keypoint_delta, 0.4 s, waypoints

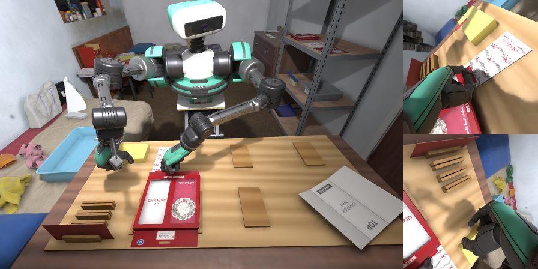R -274 428 419, 22 86 46, -91 35 -22, 15, tips 15 26 124, 15 68 125, 6 43 74, -10 41 66, -21 39 59. L -111 511 457, 5 100 -7, 100 -5 0, 0, tips 33 -78 94, 29 -108 122, 5 -41 64, -10 -38 59, -22 -37 55. Base. Camera 542, -3 60 80, 100 5 0

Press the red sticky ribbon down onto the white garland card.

R526491440385504519391492481t500500500i499500500m500500500r500500500l501500500 L504512500500500500500500500t499500500i500499499m500500500r500500500l500500500 B500499500
